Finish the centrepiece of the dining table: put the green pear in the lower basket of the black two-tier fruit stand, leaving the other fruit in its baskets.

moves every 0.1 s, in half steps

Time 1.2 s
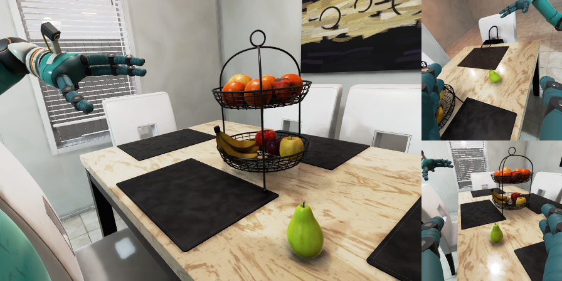C517 R564516286464508593593500537126t500425646i512574647m488574647e560570195 L459504363591529471461537416126t500575645i512426647m488426647e349527353

Lt500499500i500501500m500501500
L514508502503502505500t500491500i500509500m500509500
L534522506504504514500t500488500i500512500m500512500
L555536510507506519500t500489500i500511500m500511500
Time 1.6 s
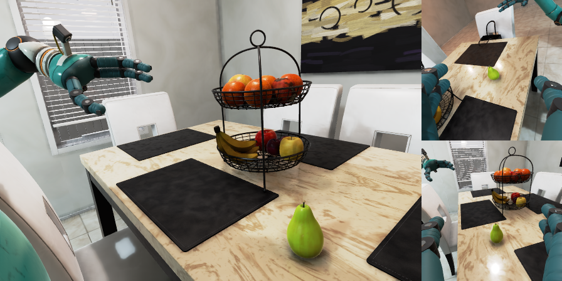C517 R564516286464508593593500537126t500425646i512574647m488574647e560570195 L462506364589534470458537417116t500567646i512434647m488434647e351524356

L568546510512510522500t500495500i500499500m500499500
L574552510515516521500t500494502i500505501m500505501e559440560
L578556511516520517500t500502500i500504500m500504500e566440558
L576564510516520511500t500500499i500503499m500503499
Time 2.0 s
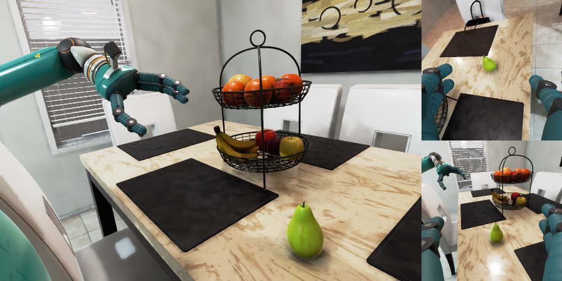C517 R564516286464508593593500537126t500425646i512574647m488574647e560570195 L480519366578551463441538428104t500562647i512441647m488441647e363512369

L572568511513518504500t500499498i500502499m500502499
L556560509511514499500t500494500i500504500m500504500
L538544505507508498500t500482501i500514501m500514501
L527534502505506497500t500497501i500504501m500504501
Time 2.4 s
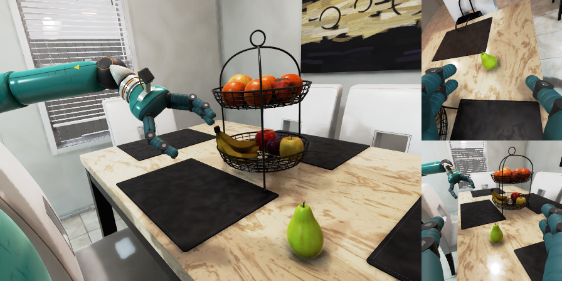C517 R564516286464508593593500537126t500425646i512574647m488574647e560570195 L491531368574554459435542437086t500552647i512448647m488448647e374507376

L525530501504504499500t500504500i500496500m500496500
L527530502504504499500t500509499e523502515
L525528499504504499500i500495499m500495499e524508516
L523526499504502499500e521512515
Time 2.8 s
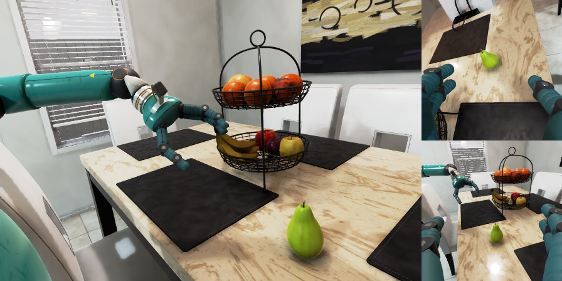C517 R564516286464508593593500537126t500425646i512574647m488574647e560570195 L496538368573555459433544441100t500559646i512442647m488442647e379506379

L522526496504500499500e521510513
L524524497504502499500e521510515
L524528497e523512515
L524528497502502499500e525506514
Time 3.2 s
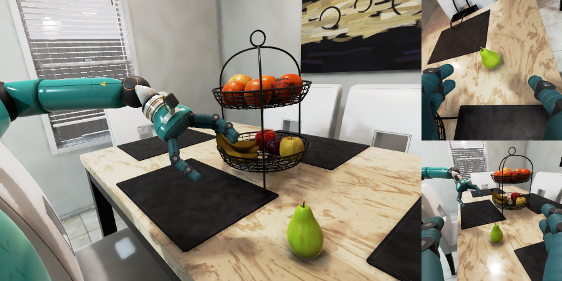C517 R564516286464508593593500537126t500425646i512574647m488574647e560570195 L501544367572555459432546443100t500559646i512442647m488442647e384509382

L522526496e519506512
L520522496502500501500e522500511
L521522494e524502511
L520522496504500501500e519520514
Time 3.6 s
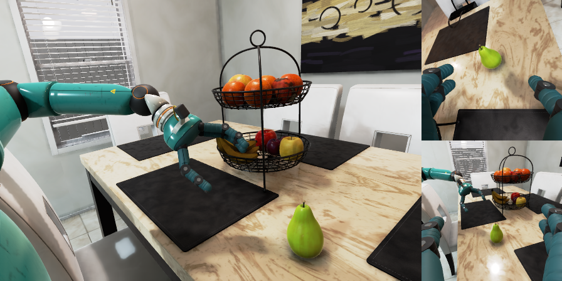C517 R564516286464508593593500537126t500425646i512574647m488574647e560570195 L506549366572556459432547444100t500559646i512442647m488442647e389509385

L523522494
L523524494502498501500
L533536489500496500500e530562519
L549552481499494498500
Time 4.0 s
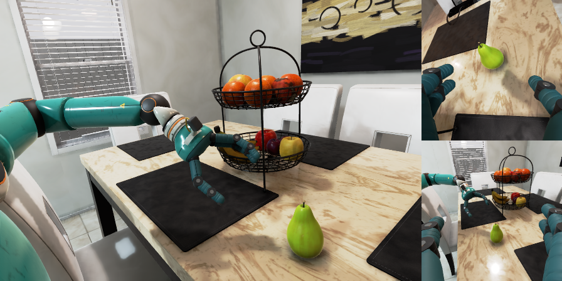C517 R564516286464508593593500537126t500425646i512574647m488574647e560570195 L513556364573556461433547443100t500559646i512442647m488442647e394520389

L557556477497492497500
L553550476495492496500
L544544478497494497500
L539536482498496499500
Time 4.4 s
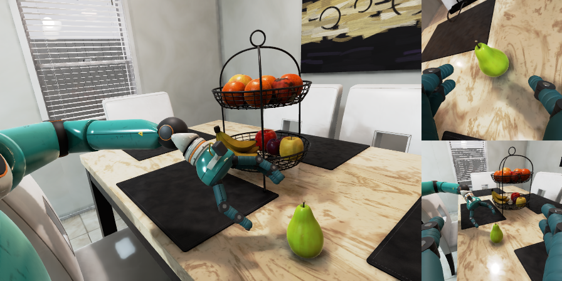C517 R564516286464508593593500537126t500425646i512574647m488574647e560570195 L524566359576554463436547439100t500559646i512442647m488442647e405534392

L526522489
L510508495
hold
hold
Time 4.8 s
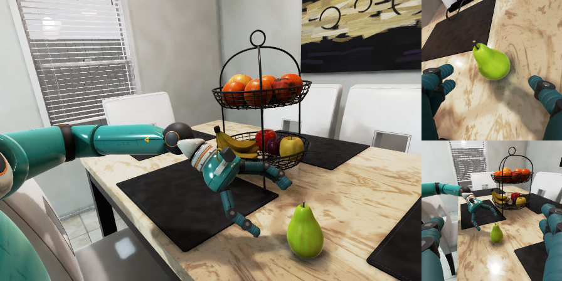C517 R564516286464508593593500537126t500425646i512574647m488574647e560570195 L526568358576554463437547438100t500559646i512442647m488442647e408537392

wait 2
L516518494t500494500i500505500m500505500
L533534487501498498500
L543540482i500505500m500505500
L543536482i500505500m500505500
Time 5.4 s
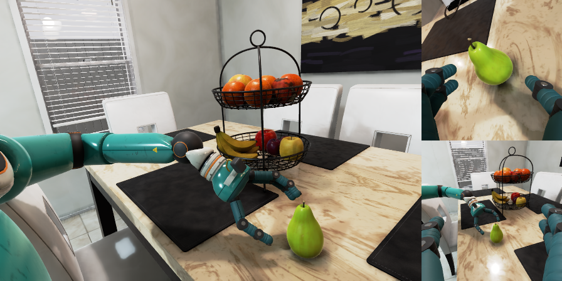C517 R564516286464508593593500537126t500425646i512574647m488574647e560570195 L532574355576553464437547438091t500554646i512446647m488446647e414543392

L539530482i500505500m500505500
L532524485t500499500i500505500m500505500
L525518487t500497500i500505500m500505500
L517514491t500496500i500505500m500505500
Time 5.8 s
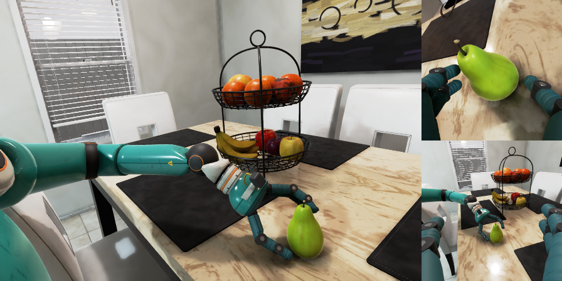C517 R564516286464508593593500537126t500425646i512574647m488574647e560570195 L539579352576553464437547438085t500553646i512451647m488451647e422550391

L510506495t500496500i500505500m500505500
Lt500496500i500505500m500505500
Lt500497500i500505500m500505500
Lt500496500i500505500m500505500
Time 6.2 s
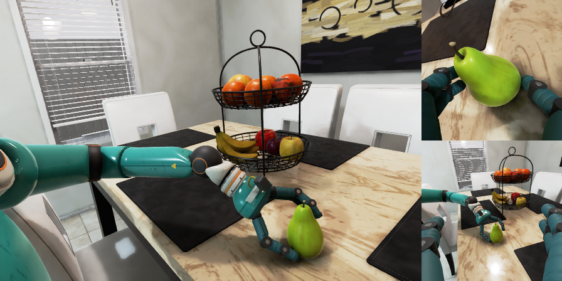C517 R564516286464508593593500537126t500425646i512574647m488574647e560570195 L541580351576553464437547438075t500549646i512457647m488457647e423551390

Lt500496500i500505500m500505500
Lt500496500i500505500m500505500
Lt500496500i500505500m500505500
Lt500501500i500501500m500505500
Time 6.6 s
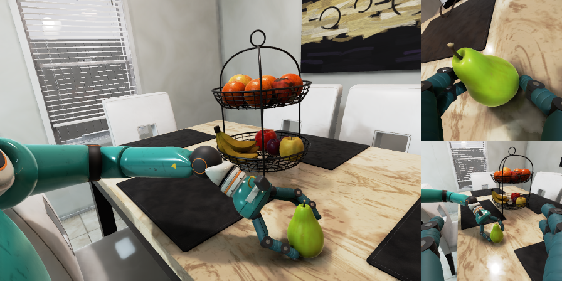C517 R564516286464508593593500537126t500425646i512574647m488574647e560570195 L541580351576553464438547438066t500545646i512462647m488463647e423551390

Lm500505500
Lt500497500i500502500m500502500
Lt500489499i500507499m500505499
Lt500482498i500512498m500509498
Lt500482498i500512498m500511498
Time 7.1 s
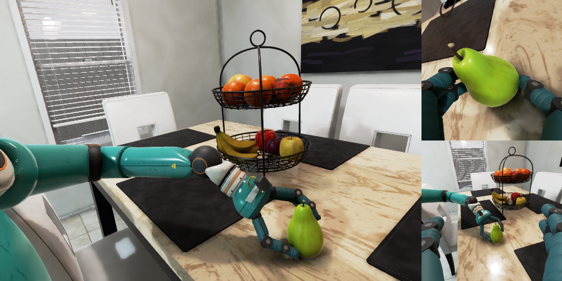C517 R564516286464508593593500537126t500425646i512574647m488574647e560570195 L541580351576553464437547438062t500543645i512463646m488465646e423551390

Lt500483498i500514498m500513498
L499498502t500483498
L495492509500496500500m500513498
L490482518499492502500m500512498
L483470530499488504500
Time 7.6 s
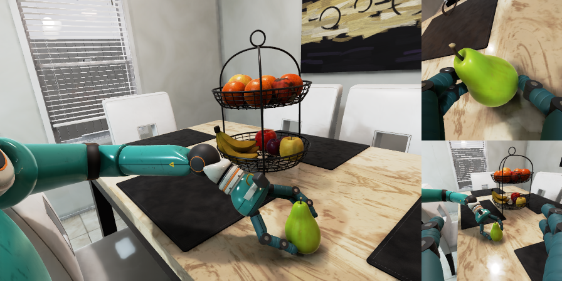C517 R564516286464508593593500537126t500425646i512574647m488574647e560570195 L540579353577554466439547436060t500542645i512465646m488467646e422549391

L477460541497482503500
L469452555496478505500
L463448568496474505500
L460448576494472505500
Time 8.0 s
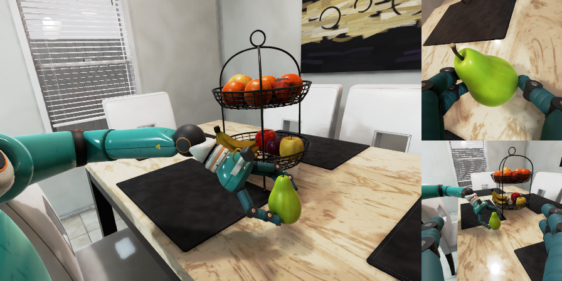C517 R564516286464508593593500537126t500425646i512574647m488574647e560570195 L534570363579556475447544428060t500542645i512465646m488467646e413539393

L460450578494470507500
L462454578496472505500e453436496
L467460576494474505500e460440494
L471466569495476503500
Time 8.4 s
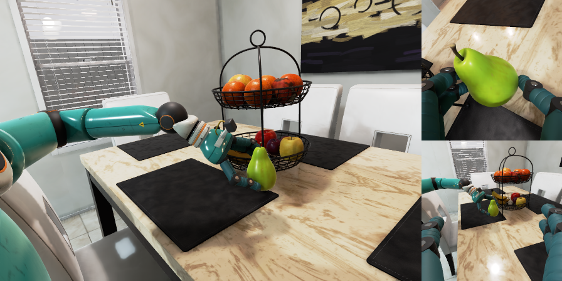C517 R564516286464507593593500537126t500425646i512574647m488574647e560570195 L526560380581558491462539416060t500542645i512465646m488467646e403526392

L476472560498480501500
L482478551498484501500
L487482542498486501500
L492490525
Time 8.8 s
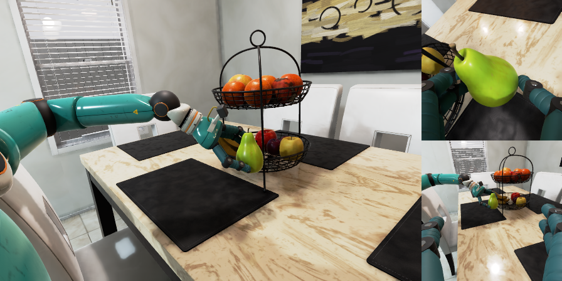C517 R564516286464508593593500537126t500425646i512574647m488574647e560570195 L521555393580560500474536410060t500542645i512465646m488467646e399520390

hold
L500500500
hold
L499498502
L495494515499498498500
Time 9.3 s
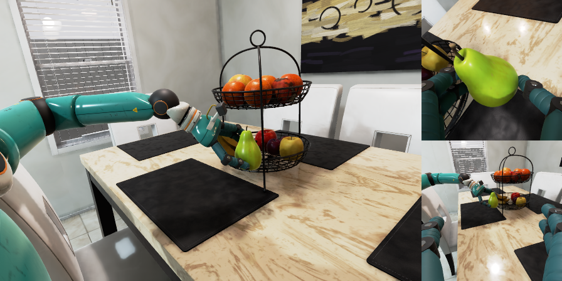C517 R564516286464508593593500537126t500425646i512574647m488574647e560570195 L520554396580559502476535410060t500542645i512465646m488467646e399520390

L490490533499496496500
L489490545499494496500
L491490550498494493500
L497492551498494491500
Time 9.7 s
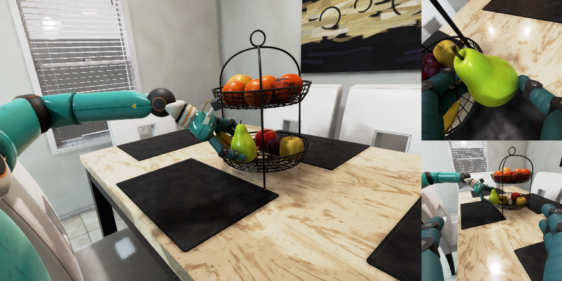C517 R564516286464508593593500537126t500425646i512574647m488574647e560570195 L518552406583556505481535408060t500542645i512465646m488467646e396518389

L502496549501494490500
L506498542503494489500
L511500539504496487500
L516504536506496487500
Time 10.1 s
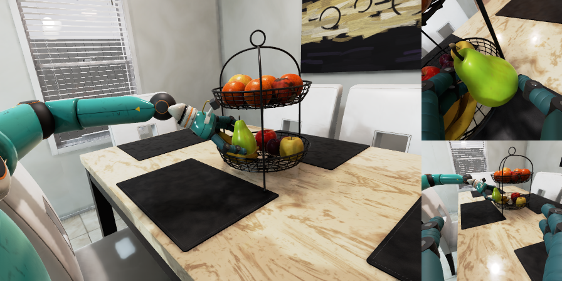C517 R564516286464508593593500537126t500425646i512574647m488574647e560570195 L520551415587548509488539409060t500542645i512465646m488467646e397521390

L521506535508496486500
L524502532509496484500
L526502531511496484500
L531502530515496486500
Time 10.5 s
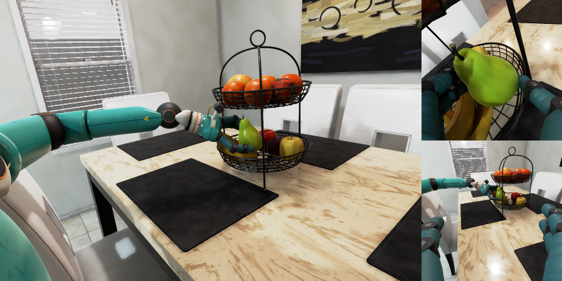C517 R564516286464508593593500537126t500425646i512574647m488574647e560570195 L525552421591539514494545411060t500542645i512465646m488467646e400529391

L534504531515496486500
L535502529517496486500
L534504525519496487500
L532502520518496489500
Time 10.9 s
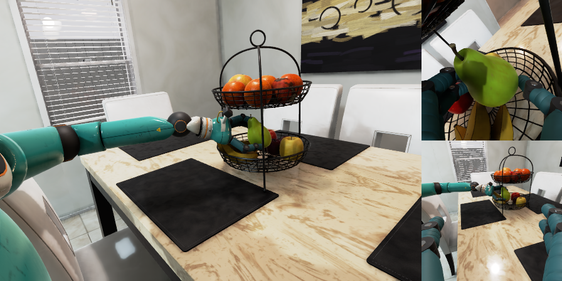C517 R564516286464508593593500537126t500425646i512574647m488574647e560570195 L533553428594526521502558419060t500542645i512465646m488467646e407537392

L530506517517496493500
L529510515516494496500
L526514512513494500500
L519518512509494505500
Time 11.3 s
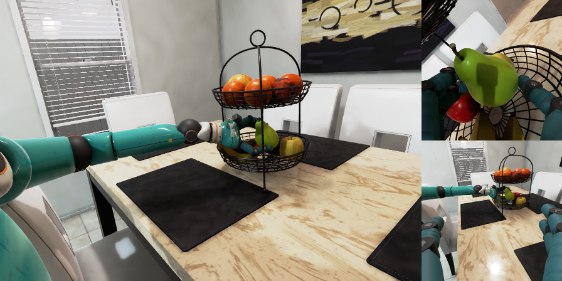C517 R564516286464508593593500537126t500425646i512574647m488574647e560570195 L539555431594522526506566425060t500542645i512465646m488467646e413544391

L516520511503494509500
L512522510498494512500
L508522509494494513500
L505522510490494514500
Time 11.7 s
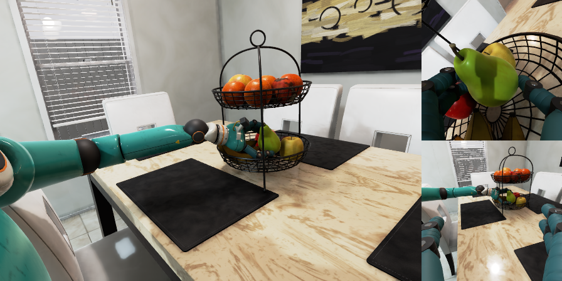C517 R564516286464508593593500537126t500425646i512574647m488574647e560570195 L542561434590531531504565424060t500542645i512465646m488467646e418547391

L504520507487492515500
L502516507485492514500
L500514506486492512500
L501512504486492511500
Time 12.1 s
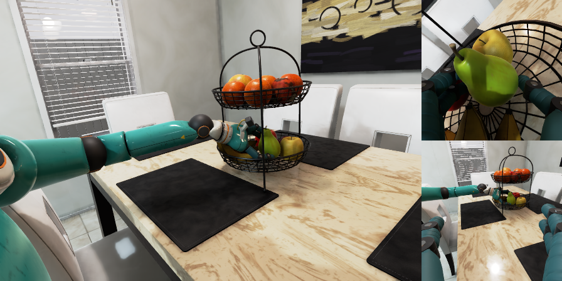C517 R564516286464508593593500537126t500425646i512574647m488574647e560570195 L542564435585541532502558418060t500542645i512465646m488467646e422546392

L501510504486492511500
L501508502489494509500
L499506502491494508500
L499506502492494506500
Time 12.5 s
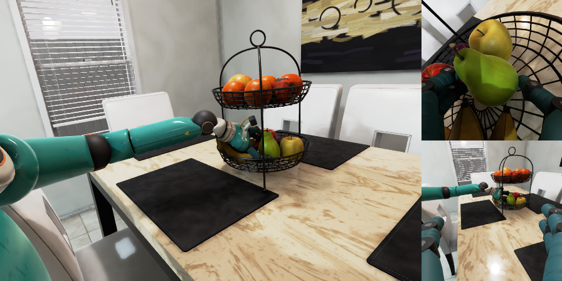C517 R564516286464508593593500537126t500425646i512574647m488574647e560570195 L542567436580551532503550414060t500542645i512465646m488467646e425545392

L501504502493496504500
L500504500493496502500
L500502500495496503500
L500500500
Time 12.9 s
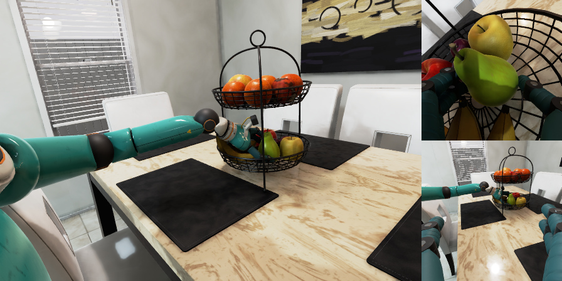C517 R564516286464508593593500537126t500425646i512574647m488574647e560570195 L542568436578554532504546412060t500542645i512465646m488467646e427544392

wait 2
Lt500491499i500506499m500506499
Lt500501500i500501500m500501500
Lt500502500i500498500m500498500
Lt500502500i500497500m500497500
L500502500t500503500i500496500m500496500
Lt500507500i500490500m500488500
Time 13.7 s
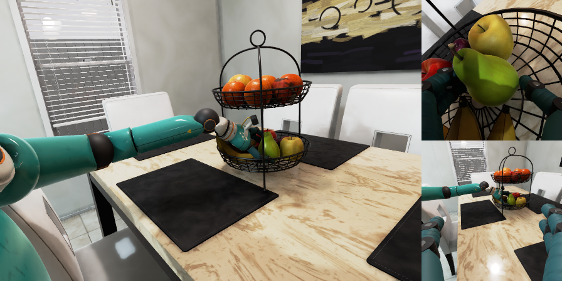C517 R564516286464508593593500537126t500425646i512574647m488574647e560570195 L542568436578554532504546412068t500546645i512461646m488463646e427544392

Lt500508500i500489500m500487500
Lt500504500i500492500m500490500
Lt500499500
hold
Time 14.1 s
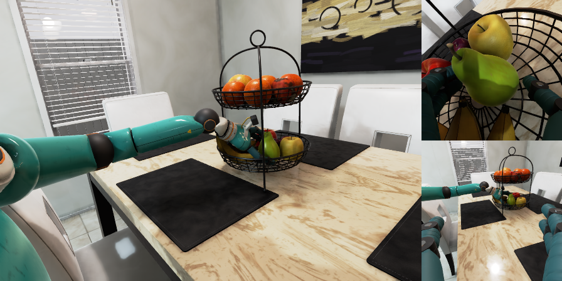C517 R564516286464508593593500537126t500425646i512574647m488574647e560570195 L542568436578554532504546412082t500551646i512452646m488452647e427544392

L502500501502502499500
L502498501506504495500
L504494499509506492500
L507490496512508489500
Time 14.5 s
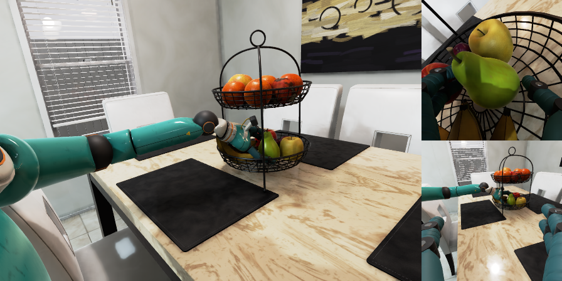C517 R564516286464508593593500537126t500425646i512574647m488574647e560570195 L543567436581549532503551414081t500550646i512452646m488451647e426545392

L508486494515510486500
L507480492520510481500
L500474492521506479500
L493472489521502479500
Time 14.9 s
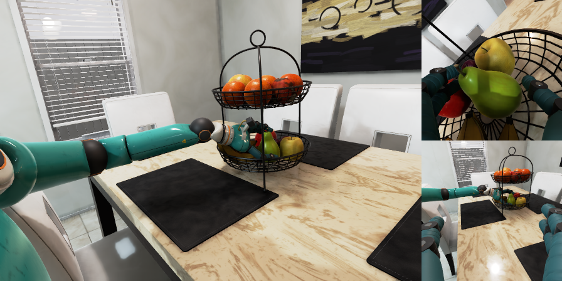C517 R564516286464508593593500537126t500425646i512574647m488574647e560570195 L544562434588533533506562422081t500550646i512452646m488451647e422548391

L482470490516496482500
L472468489508490486500
L463468491498484491500
L458474487490480497500
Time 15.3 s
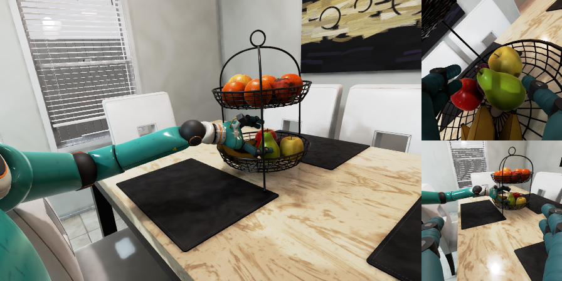C517 R564516286464508593593500537126t500425646i512574647m488574647e560570195 L537555432588524542519564425081t500550646i512452646m488451647e416555388

L455482482485478502500
L454490473480476504500
L453494467479478506500
L457494464479480506500
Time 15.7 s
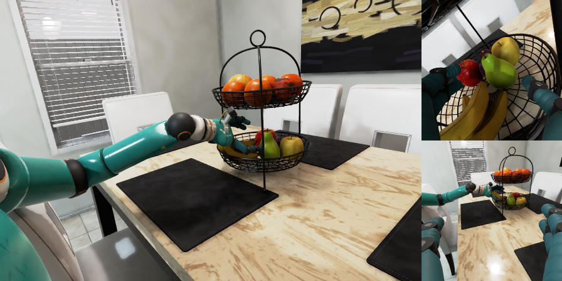C517 R564516286463508593593500537126t500425646i512574647m488574647e560570195 L527553426579533552530553421081t500550646i512452646m488451647e411558386

L458496460481480507500
L459496454481482507500
L460494452481482507500
L459492450481482507500
